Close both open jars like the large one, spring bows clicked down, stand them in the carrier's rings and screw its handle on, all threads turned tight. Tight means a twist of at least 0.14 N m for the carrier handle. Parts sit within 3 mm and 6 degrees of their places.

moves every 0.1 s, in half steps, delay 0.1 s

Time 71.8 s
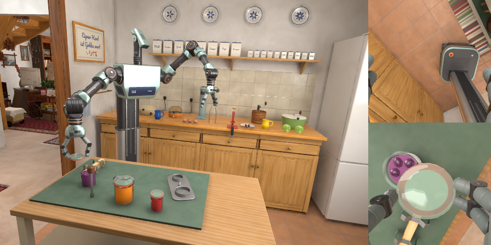C514 R375609506503599488404500473065t500454645i512536646m488535646e339562586 L551566670499600501424500435126t500575645i512426647m488426647e517462728

hold
hold
R501504494
hold
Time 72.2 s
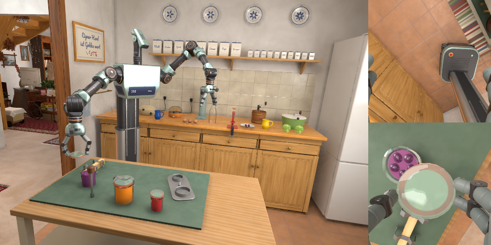C514 R374608507503599487404500473065t500454645i512536646m488535646e340563586 L550565671500600500424500435126t500575645i512426647m488426647e517462727

hold
R511506505
R526522499
R546540493
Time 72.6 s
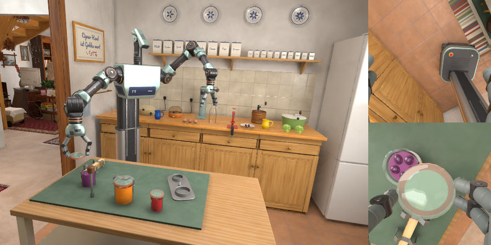C514 R376610507503599487404500473065t500454645i512536646m488535646e343564586 L550565671500600500424500435126t500575645i512426647m488426647e517462728

R556546490
R552544494501500502500
R535538498
R516530501
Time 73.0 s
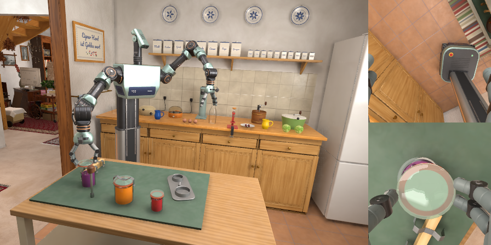C514 R386619505503599488404500473065t500454645i512536646m488535646e355569585 L551566671500600500424500435126t500575645i512426647m488426647e517462728

R501524502
R495516503
R497508502
hold
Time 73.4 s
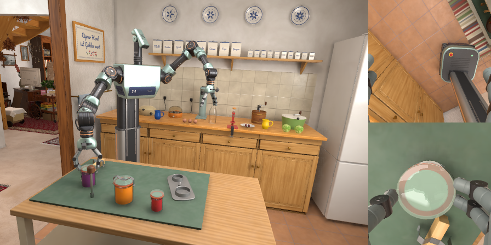C514 R387624505503599488404499473065t500454645i512536646m488535646e356571586 L550565671500600500424500435126t500575645i512426647m488426647e517462728

R501500502
R499500503
hold
hold
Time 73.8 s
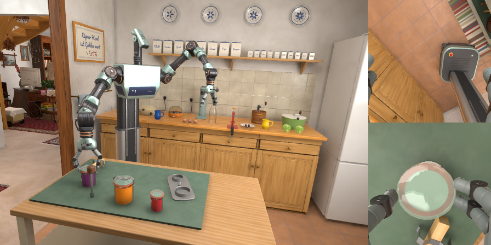C514 R388625505503599488404499473065t500454645i512536646m488535646e357571586 L550566671500600500424500435126t500575645i512426647m488426647e517462728

hold
R498496504
R497492507
R497490507
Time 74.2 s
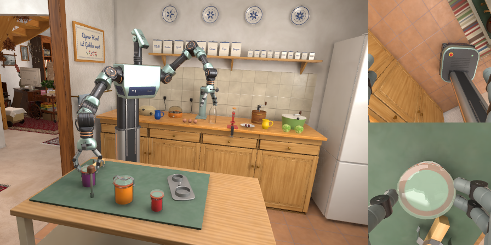C514 R388625505503599488404499473065t500454645i512536646m488535646e356571586 L550566671500600500424500435126t500575645i512426647m488426647e517462728

R497492507
hold
hold
hold
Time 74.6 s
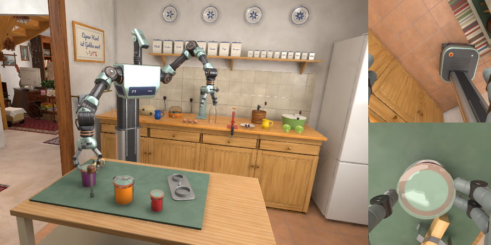C514 R387624506503599488404499473065t500454645i512536646m488535646e355571587 L550566671500600500424500435126t500575645i512426647m488426647e517462728

R499498496499500498500
R500498493
R498500494
R499502498
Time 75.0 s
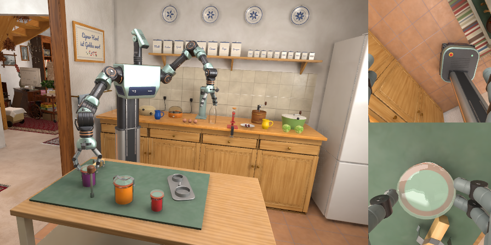C514 R387624505503599488404500473065t500454645i512536646m488535646e356571586 L550566671500600500424500435126t500575645i512426647m488426647e517462728

R500504500
R498504501
hold
hold
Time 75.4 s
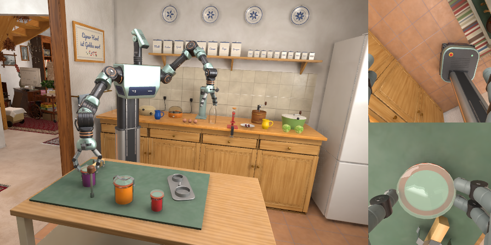C514 R387625505504599487404500473065t500454645i512536646m488535646e356571586 L550566671500600500424500435126t500575645i512426647m488426647e517462728

hold
R497502502
R496502505
R496502505
hold
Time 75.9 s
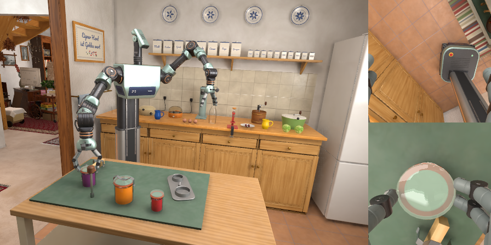C514 R387625505504599487404500473065t500454645i512536646m488535646e356571586 L550566671500600500424500435126t500575645i512426647m488426647e517462728

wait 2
Rt500509500i500493500m500493500
Rt500503500i500498500m500498500
Rt500499500i500501500m500501500
R498498501t500498500i500502500m500502500
R498492501t500497500i500503500m500503500
R499482503t500496500i500504500m500504500
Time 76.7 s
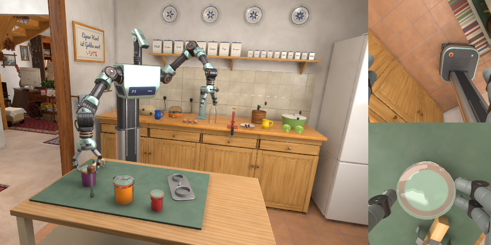C514 R387625505503599488404500473069t500451645i512538646m488537646e355571586 L550566671500600500424500435126t500575645i512426647m488426647e517462728

R495470511499502498500t500489500i500516500m500516500
R493464525500506500500t500488500i500518500m500518500
R483470550498514501500t500493500
R478486574494522502500t500499500m500508500
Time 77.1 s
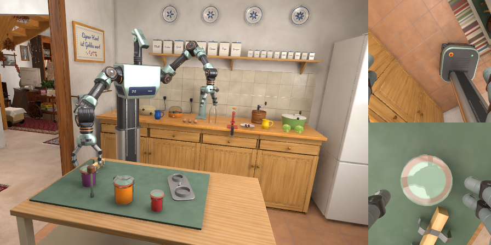C514 R386618510502599487402499478097t500440646i512554647m488554647e348571589 L551566671500600500424500435126t500575645i512426647m488426647e517462728

R472506587489528502500
R473518589486530500500
R475528580484528501500
R480530570484522501500
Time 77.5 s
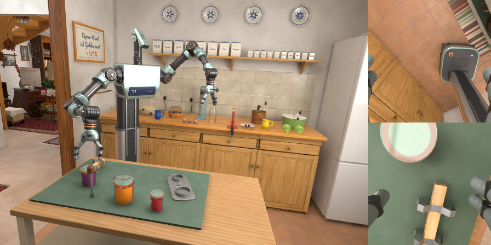C514 R380622528497597476400497498098t500442646i512557646m488557647e327568599 L550565671500600500424500435126t500575645i512426647m488426647e517462728

R484526555488514501500
R488518542496508501500
R493510525
hold
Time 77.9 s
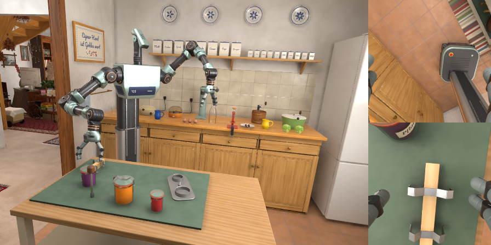C514 R378626537495596471400496506098t500442646i512557646m488557647e320566604 L550566671500600500424500435126t500575645i512426647m488426647e517462728

R497500499500500500500
hold
R498498501
R499500503
R497516502
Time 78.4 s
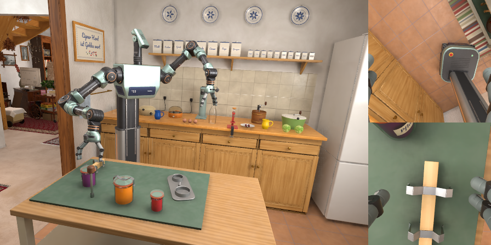C514 R378626536495596471400496506098t500442646i512557646m488557647e320566604 L550566671500600500424500435126t500575645i512426647m488426647e517462728

R497534502
R498544501499500498500
R498544501
R498538501
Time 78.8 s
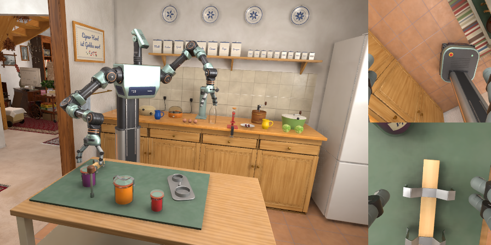C514 R378632536495596471400496506098t500442646i512557646m488557647e322570607 L550566671500600500424500435126t500575645i512426647m488426647e517462728

R499526503
R501516502
R500508500
R498504501
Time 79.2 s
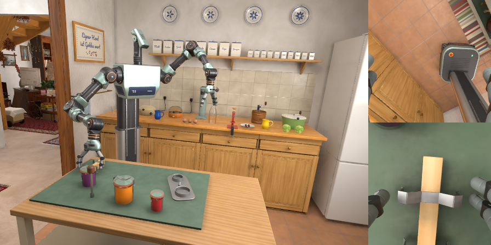C514 R378639536495596471400497506098t500442646i512557646m488557647e326575610 L550566671500600500424500435126t500575645i512426647m488426647e517462728

hold
hold
hold
Rt500510500i500491500m500492500
Rt500513500i500488500m500489500
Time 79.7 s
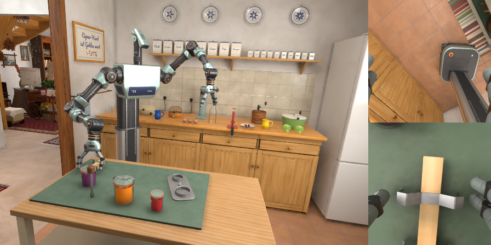C514 R378640536495596471400497506095t500443646i512555646m488556647e325575610 L550566671500600500424500435126t500575645i512426647m488426647e517462728

Ri500488500m500489500
Ri500495500m500491500
Rt500503500i500495500m500496500
Rt500497500i500499500m500500499
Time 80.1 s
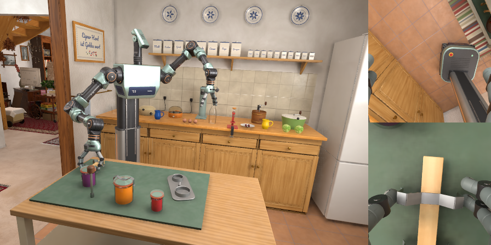C514 R378640536495596471400497506074t500454646i512545646m488546647e325575610 L550566671500600500424500435126t500575645i512426647m488426647e517462728

R498498501t500496500i500497500m500498500
Rt500500501i500495500m500495500
Rt500508500i500491500m500490500
Rm500490500
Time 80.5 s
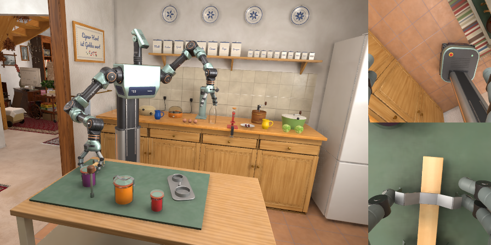C514 R378639536495596471400497506072t500452646i512540646m488543647e325575610 L550566671500600500424500435126t500575645i512426647m488426647e517462728

Rt500509499i500492499m500490499
Ri500494499m500489499
R498494501
R498486501t500505499i500499500m500491499
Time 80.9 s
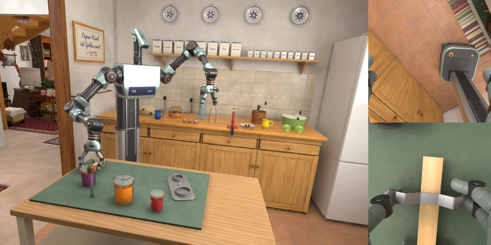C514 R378639536495596471400497506066t500454646i512532646m488543647e325575610 L550566671500600500424500435126t500575645i512426647m488426647e517462728

R498476501t500503500i500502501m500492500
R499464503t500502500i500503501m500493500
R500448500500504500500m500494500
R505434497503508501500t500502500i500502500
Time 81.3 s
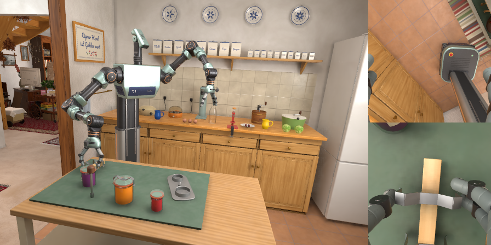C514 R378632536495596471400497507068t500453645i512534646m488543647e322570607 L550566671500600500424500435126t500575645i512426647m488426647e517462728

R510422490504510499500t500502500i500502500m500495500
R515418480504514499500
R518424463503516501500t500503500m500494499
R520440445498518501500t500505500i500499500m500493499
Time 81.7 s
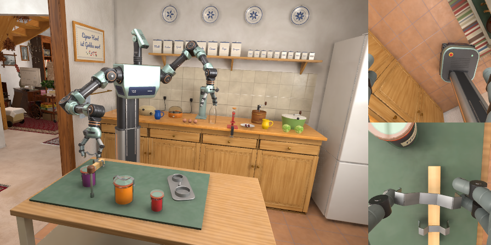C514 R381616532492596474401496516070t500452645i512535646m488543647e326567599 L550566671500600500424500435126t500575645i512426647m488426647e517462728

R521456432496516501500t500506500i500498500
R517478430496510501500
R513492440t500505500
R509498453498502501500t500504500i500501500m500494500
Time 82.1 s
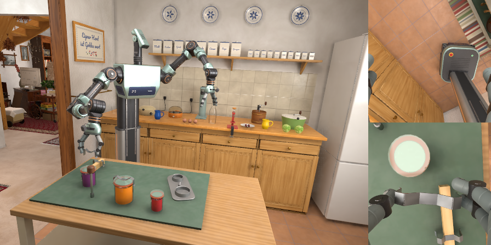C514 R385610517490596473403496524068t500453645i512534646m488542646e342572593 L551566671500600500424500435126t500575645i512426647m488426647e517462728

R504500473t500503500
R499498488t500502500m500495500
R499498498497500499500
hold
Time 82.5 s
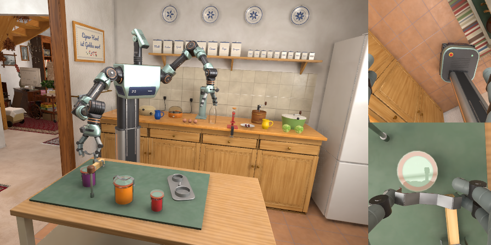C514 R386610513489596473403496525069t500452645i512535646m488543647e346573592 L550566671500600500424500435126t500575645i512426647m488426647e517462728

Rt500504500m500494500
hold
hold
R498500501
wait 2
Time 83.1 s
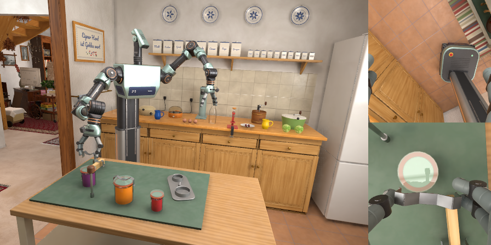C514 R386611513489595472403496525069t500452645i512535646m488542647e346573592 L550566671500600500424500435126t500575645i512426647m488426647e517462728

hold
R500508490
R503518476
R506528462501500502500
R509534457
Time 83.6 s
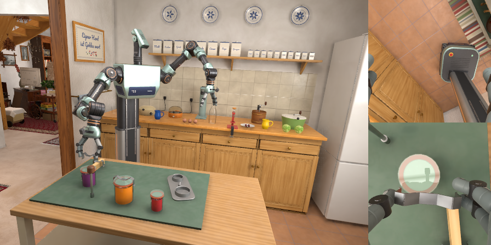C514 R386613511489596472403496525069t500452645i512535646m488542647e349574591 L550565671500600500424500435126t500575645i512426647m488426647e517462728

R508538470
R502538489
R497530499
R495524503
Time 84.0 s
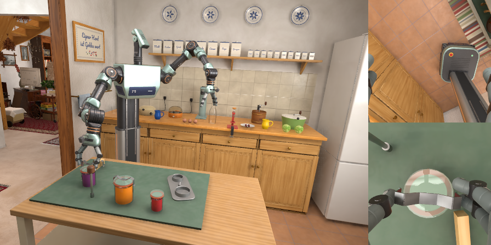C514 R388620504489596473403495525069t500452645i512535646m488542647e357575590 L551566671500600500424500435126t500575645i512426647m488426647e517462728

R497512502
R498508501
R498506501
R498500501
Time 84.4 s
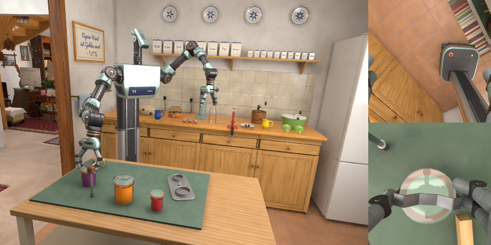C514 R388624504489596473403496525069t500452645i512535646m488542647e357576591 L550566671500600500424500435126t500575645i512426647m488426647e517462728

hold
hold
hold
Rt500503500m500496500
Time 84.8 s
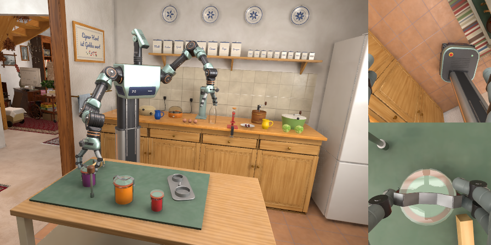C514 R388624505489596473403496525069t500452645i512535646m488542647e357576591 L550566671500600500424500435126t500575645i512426647m488426647e517462728

R497496502t500501500m500499500
Rt500499500i500501500m500501500
R498496501t500498500i500503500m500502500
R498492501501498502500t500496500i500504500m500503500
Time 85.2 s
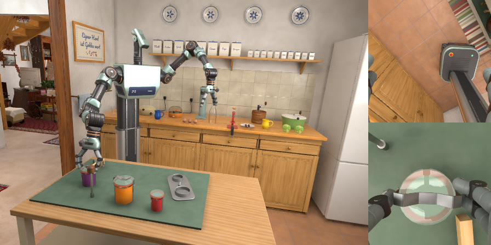C514 R388624505489596473403496525071t500451645i512535646m488543647e357576591 L550566671500600500424500435126t500575645i512426647m488426647e517462728

R500486500501494502500t500495500i500505500m500505500
R500478500t500495500i500512500m500505500
R500474500t500498500i500511500m500504500
R500476500t500502500
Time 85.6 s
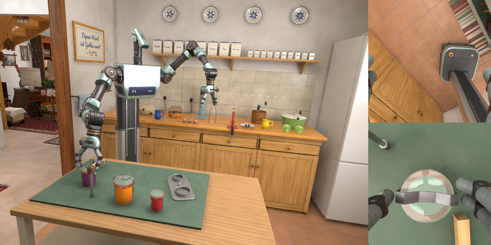C514 R388621504488596473403495522082t500446645i512543647m488548647e357575590 L550566671500600500424500435126t500575645i512426647m488426647e517462728

R501482502
Rt500503500
R498496501
hold
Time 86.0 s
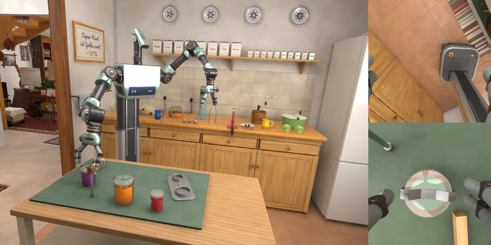C514 R388618504488596473403495522083t500449645i512549646m488549647e357574589 L550566671500600500424500435126t500575645i512426647m488426647e517462728

hold
Rt500505500i500495500m500496500
Rt500512500i500488500m500489500
Ri500488500m500489500
Rt500509500i500495500m500496500
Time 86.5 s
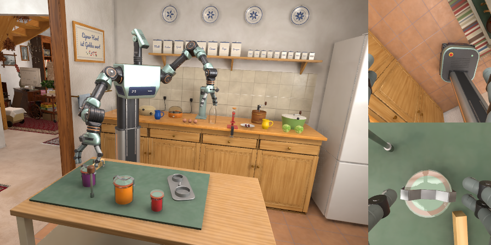C514 R388618504488596473403495522075t500453645i512545646m488546647e357574589 L550566671500600500424500435126t500575645i512426647m488426647e517462728

Rt500504500i500496500m500495500
Rt500502500i500497500
Rt500509499i500491499m500490499
Rt500503500i500498500m500498500
